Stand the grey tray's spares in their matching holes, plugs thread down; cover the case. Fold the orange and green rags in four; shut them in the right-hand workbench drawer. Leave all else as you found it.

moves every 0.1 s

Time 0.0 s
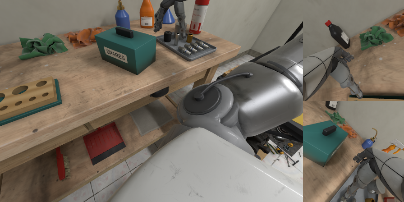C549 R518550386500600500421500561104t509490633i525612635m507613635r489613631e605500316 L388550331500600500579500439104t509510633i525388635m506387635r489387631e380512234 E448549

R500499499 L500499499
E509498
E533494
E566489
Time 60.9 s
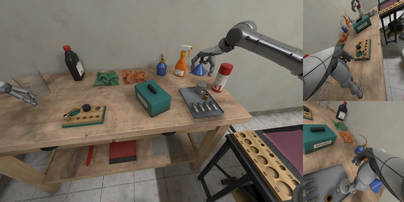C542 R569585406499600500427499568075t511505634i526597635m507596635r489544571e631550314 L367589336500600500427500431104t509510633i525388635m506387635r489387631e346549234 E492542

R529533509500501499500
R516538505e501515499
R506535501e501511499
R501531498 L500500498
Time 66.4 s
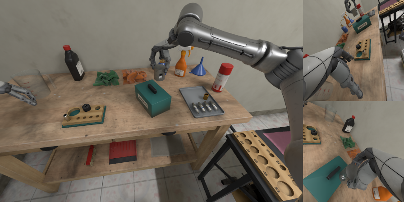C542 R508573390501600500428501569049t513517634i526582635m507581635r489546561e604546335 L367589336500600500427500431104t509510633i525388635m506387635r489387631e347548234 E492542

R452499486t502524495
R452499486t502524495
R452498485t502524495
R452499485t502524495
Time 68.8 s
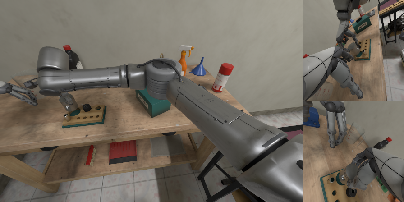C542 R403598360500600500427500569048t513517634i526582635m507581635r489546561e511554334 L368590336500600500427500431104t509510633i525388635m506387635r489387631e347549234 E492542

R502516499t502524495
R502509499t502524495m499489497
Rt502524495i499487498
R502499499t502524495
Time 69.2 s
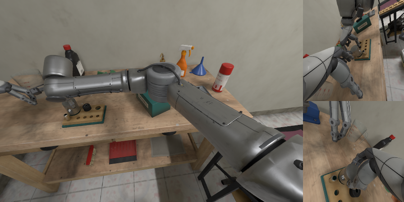C542 R403603360500600500428500569048t513517634i525581635m506581635r489546561e512556334 L368589336500600500427500431104t509510633i525388635m506387635r489387631e347549234 E492542

Rt502524496
Rt502524495
Rt502524495
Rt502524495
R502498499t502524495
Rt502524495
Rt502524495
Rt502524495
Rt502524495
Rt502524495m500489497
R501499499t502524495
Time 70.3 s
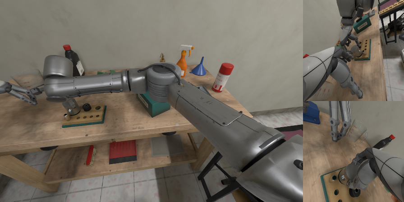C542 R403603360500600500428500569048t513517634i526582635m506581635r489546561e512556335 L368589336500600500427500431104t509510633i525388635m506387635r489387631e347549234 E492542

R501500499500500501500t502524495
R501501498t502524495
R501501499t502524495
R501501499t502524495
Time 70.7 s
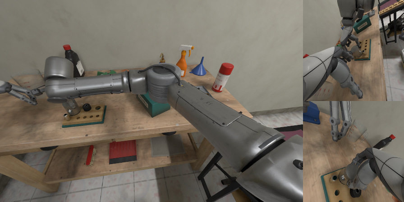C542 R403604360499600500428500569048t513517634i526582635m506581635r489546561e512557335 L368589336500600500427500431104t509510633i525388635m506387635r489387631e347549234 E492542

R502502499t502524495
R502503498t502524495i498486497
R502503499t502524495
R501504499t502524495
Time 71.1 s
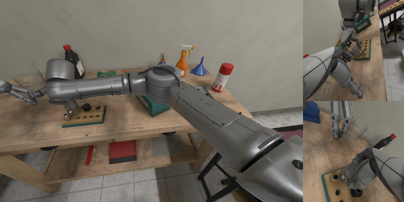C542 R403606360500600500428500569048t513517634i526582635m506581635r489546561e512558335 L368589336500600500427500431104t509510633i525388635m506387635r489387631e347549234 E492542

R501505499t502524495
R501504499t502524496
R501502499t502524496m501490498
Rt502524496
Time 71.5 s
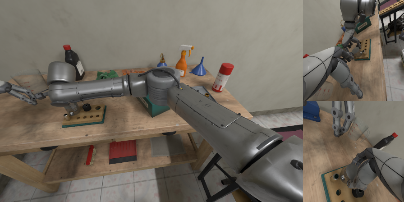C542 R403608361500600500428500569048t513517634i526582635m507581635r489546561e512560334 L368589336500600500427500431104t509510633i525388635m506387635r489387631e347549234 E492542

R502500498t502524495
Rt502524495
Rt502524495
R501500499t501518497i498490498m500492498
Rt500506500i499496500m500497500
Rt500499500i500501500m500501500
hold
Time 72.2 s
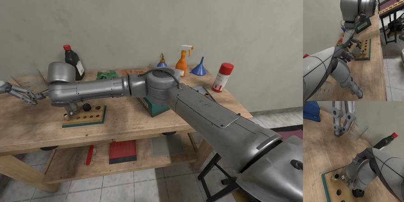C542 R403608361499600500428500569051t513516634i526582636m507582636r489546561e512560335 L368589336500600500427500431104t509510633i525388635m506387635r489387631e347549234 E492542

Ri500501500m500501500
Rt500499500i500501500m500501500
Rt500498500i500503500m500503500
Rt499494500i500507500m500508500r500499503
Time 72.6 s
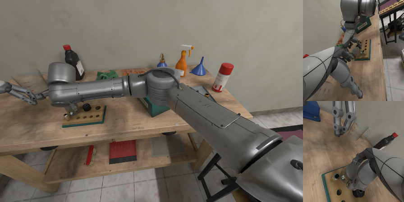C542 R403608360500600500428500569053t513514634i526584635m507584636r489546561e512560334 L368589336500600500427500431104t509510633i525388635m506387635r489387631e347549234 E492542

Rt499493500i500509500m500510500r500499506
Rt499495500r500497507
Rt500498500m499503500r500499506
Rr500499505
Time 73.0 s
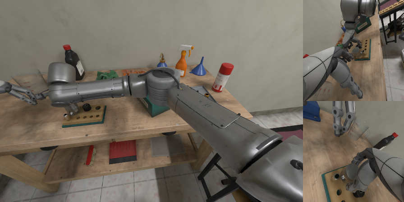C542 R403608360500600500428500569069t512508634i526593635m507594636r489543568e512560334 L368589336500600500427500431104t509510633i525388635m506387635r489387631e347549234 E492542

hold
hold
hold
hold
R502488499
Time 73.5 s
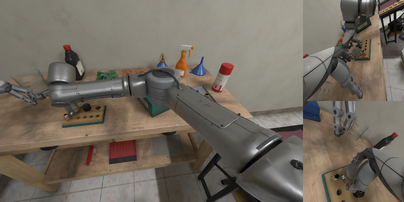C542 R403608360500600500428500569069t512508634i526593635m507593636r489543571e512560334 L368589336500600500427500431104t509510633i525388635m506387635r489387631e347549234 E492542

R502476499t500501500
R502463499
R505455499e500472501
R515455501
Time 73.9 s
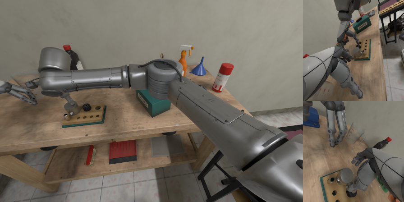C542 R404594360499600500428500569069t512509634i526593635m507593636r489543571e513552335 L368589336500600500427500431104t509510633i525388635m506387635r489387631e347549234 E492542

R528462504500499500500t500501500i500498500m500498500
R540475507t501505500i500495500m500495500
R547487508500499500500t501508500i500491500m500491500
R550496508t502510500i500490500m500489499e544502515
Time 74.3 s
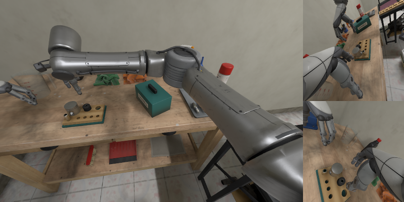C542 R419583363499600501427499568060t512513634i526588635m506589636r489543571e527547342 L368589336500600500427501431104t509510633i525388635m506387635r489387631e347549234 E492542

R550499508499498499500t502511500i500490500m500493499e545501512
R551500508499498499500t501503500i500495500m500495500
R551499508t500503500i500496500m500496500
R551499508499499499500t500499500i499499500m501500500
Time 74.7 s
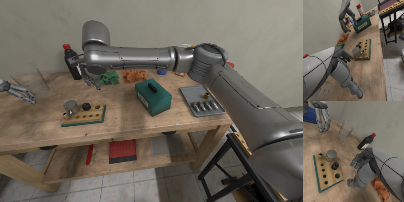C542 R440581367499600501425499567043t514520634i526579635m506580635r489543571e548546346 L368588336500600500427501431104t509510633i525388635m506387635r489387631e347548234 E492542

R551500508499498499500t500506499i499496499m500498499
R551501508t500501500i500499500m500499500
R551501508500499500500t500501500i500499500m500499500e547500497
R551500508500498499500t500507499i500497500m500497500r500500499e546501495
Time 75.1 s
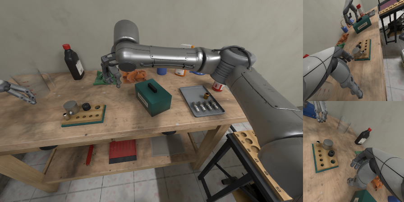C542 R461581371499600501424499565039t514523634i526577635m507579635r489543571e569548346 L368588336500600500427501431104t509510633i525388635m506387635r489387631e347548234 E492542

R551500508499498499500t500501500i500501500m500499500r500500501e545503493
R550500508e544500490
R550501508499499499500r500500501e542499488
R550500508
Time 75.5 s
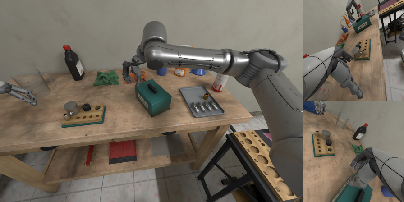C542 R482583375500600500422500563037t514524634i526578635m507577635r489543572e589549342 L368589336500600500427501431104t509510633i525388635m506387635r489387631e347549234 E492542

R550498508500498500500
R550500508m500501500
R550499508
R550499508500499499500
